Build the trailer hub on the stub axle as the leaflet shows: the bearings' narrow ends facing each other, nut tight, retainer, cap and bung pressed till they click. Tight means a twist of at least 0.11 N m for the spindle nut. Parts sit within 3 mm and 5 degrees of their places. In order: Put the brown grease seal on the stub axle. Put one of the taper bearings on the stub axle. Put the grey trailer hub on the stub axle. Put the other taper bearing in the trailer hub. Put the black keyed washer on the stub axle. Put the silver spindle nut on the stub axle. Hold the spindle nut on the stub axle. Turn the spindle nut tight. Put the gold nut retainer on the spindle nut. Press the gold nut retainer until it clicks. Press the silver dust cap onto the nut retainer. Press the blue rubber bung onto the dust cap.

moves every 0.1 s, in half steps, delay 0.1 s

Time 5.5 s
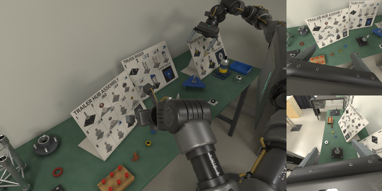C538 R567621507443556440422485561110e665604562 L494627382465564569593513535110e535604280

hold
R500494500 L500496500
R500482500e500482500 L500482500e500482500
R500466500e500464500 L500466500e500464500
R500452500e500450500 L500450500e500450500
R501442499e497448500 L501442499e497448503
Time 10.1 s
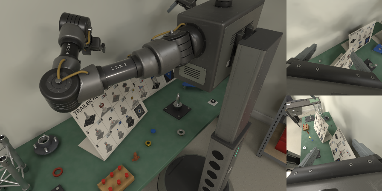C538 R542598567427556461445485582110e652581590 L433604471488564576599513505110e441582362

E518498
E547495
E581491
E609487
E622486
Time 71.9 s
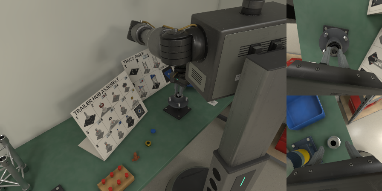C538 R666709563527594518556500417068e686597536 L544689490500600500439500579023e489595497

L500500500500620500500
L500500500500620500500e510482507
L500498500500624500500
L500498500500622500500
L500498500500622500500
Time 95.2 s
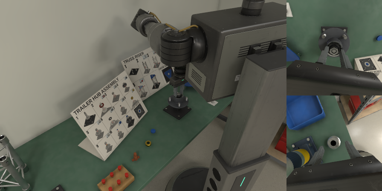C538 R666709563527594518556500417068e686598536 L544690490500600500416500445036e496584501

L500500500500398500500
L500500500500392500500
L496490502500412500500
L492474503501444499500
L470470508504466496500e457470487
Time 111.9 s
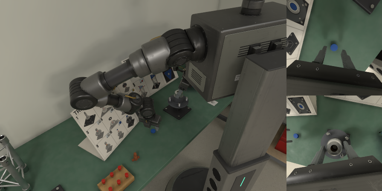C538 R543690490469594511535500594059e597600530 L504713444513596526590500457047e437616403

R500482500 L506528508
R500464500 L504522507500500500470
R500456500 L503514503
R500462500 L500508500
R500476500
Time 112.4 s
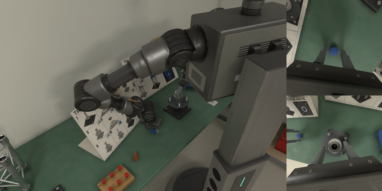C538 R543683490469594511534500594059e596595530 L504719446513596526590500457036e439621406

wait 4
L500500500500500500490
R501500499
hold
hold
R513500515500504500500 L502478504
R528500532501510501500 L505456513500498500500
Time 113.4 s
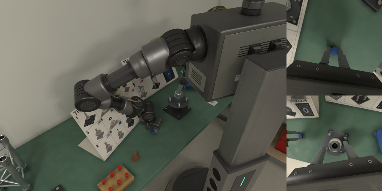C538 R543681490469594511534500594059e595593531 L504719446513596526590500457025e440621406

R548502554501518501500 L512440534500496500500
R561502567500524500500e562492534 L520432558499494501500
R568502576500528500500e573488540 L526426574499494501500
R570500581499530501500e581488537 L526424580499494501500
R572502581500530500500e587492536 L524424582499494501500
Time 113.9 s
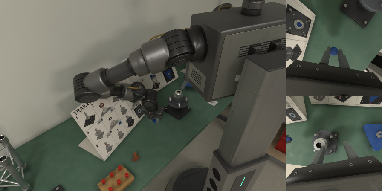C538 R555681503471594517549500587059e608591538 L508704455512595527592500460025e438617417

R572502581500528500500e590490531 L523422580499494501500
R569502575500526500500 L522422582499494501500
R562500568500524500500 L523424580497492503500e552416666
R546500550500518500500 L530430584497492503500e564414650
R530500535500514500500 L541440587499492501500e575408636
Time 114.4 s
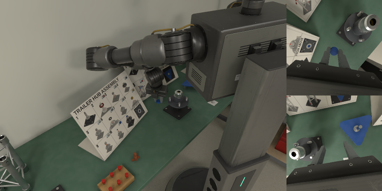C538 R572681522475594522568500574059e629589545 L514685475511595528593499464025e445605456

R516500518 L554460588499492501500e583422621
R507500507 L565478585501494501500e590446603
L581490569500494500500
L590494545500492500500
R500500500 L589498500500492500500e625476584
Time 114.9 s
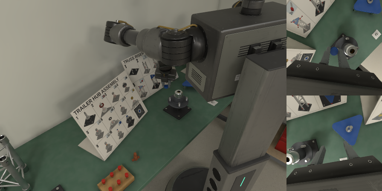C538 R576682527476594524572501569059e635589546 L528676495508596528595500470025e465589485

L577502463e630472572
L553510456500498500500
L529516470500498500500e563504524
L511516486e534500513
L501510496e519492507
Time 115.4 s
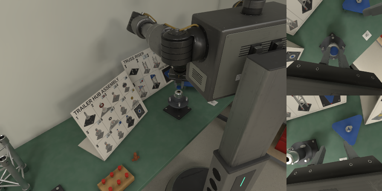C538 R576682527476594524572501569059e635589546 L545678491507596528597500474025e491586499

L499504501e507490501
Le501496499
hold
hold
hold
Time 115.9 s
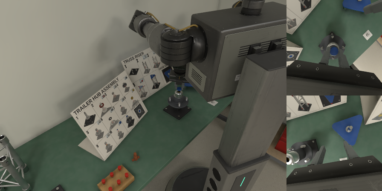C538 R576682527476594524572500569059e635589546 L545679491507596528597500475025e493585500

L497512497
L498522496
L498526496
L500522500
L501522501
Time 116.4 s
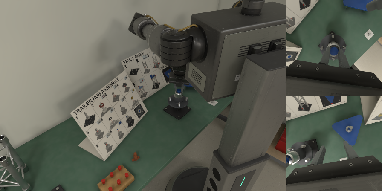C538 R576682527476594524572500569059e635589546 L544682490507596528597500475026e492588500

L501524501
L501520501
hold
hold
hold
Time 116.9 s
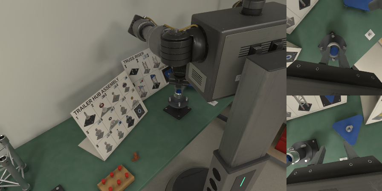C538 R576681526476594524572500569059e635589546 L544684490507595529597501475026e492590499

L500506500
L499496499
hold
hold
hold
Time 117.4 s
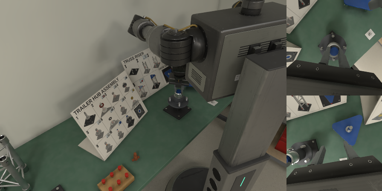C538 R576682527476594524572501569059e635589546 L544684490507596528597500474026e491590499

L500494500500500500513
hold
hold
hold
L499498499501498501500
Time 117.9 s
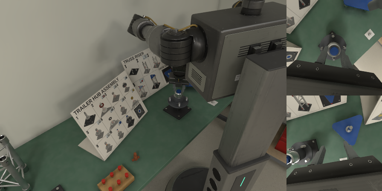C538 R576682527476594524572500569059e635589546 L544683490507596528597500474039e491589499

L490484499503490500500
L476472499503482500500
L442478500503472500500
L405494498501466501500
L380504495503462500500
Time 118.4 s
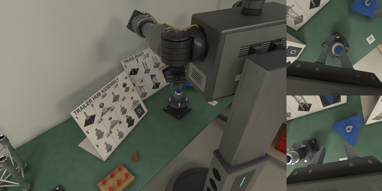C538 R576682527476594524572501569059e635589546 L537679490503595530599501488039e491585499

L371506496503460500500e377494435
L371506496503460500500e377490421
L377504495503460500500
L382504495503460500500e382508392
L388504495503464500500e396518383
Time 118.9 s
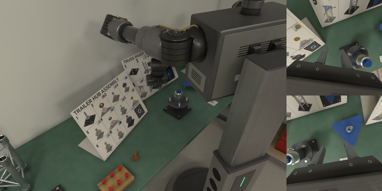C538 R576682527476594524572500569059e635589546 L506680489493595532598500522039e461583482

L411506495503472500500e424514405
L439504497503480500500e458506437
L469500501501490501500e481498471
L489500500
L499500501
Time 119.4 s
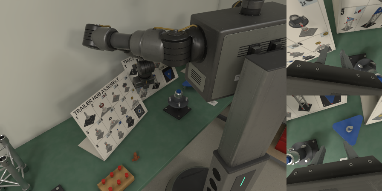C538 R576681526477594524572500569059e635589546 L489681489487594531592500540039e444585463

L500500500500498500500
hold
hold
hold
hold
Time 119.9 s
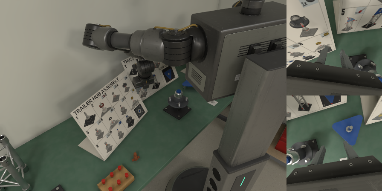C538 R576682527476594524572500569059e635589546 L489681489486594531591500540039e444585462

hold
L500500500
hold
hold
hold
hold
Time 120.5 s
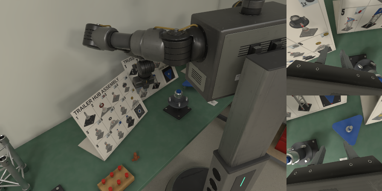C538 R576682527476594524572500569059e635589546 L489681489486594531591500540039e444585462

hold
hold
hold
hold
hold
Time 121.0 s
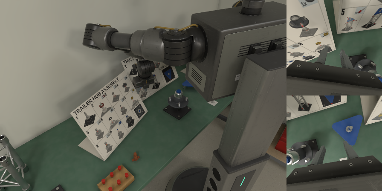C538 R576682527476594524572500569059e635589546 L489681489486594531591500540039e444585462

done
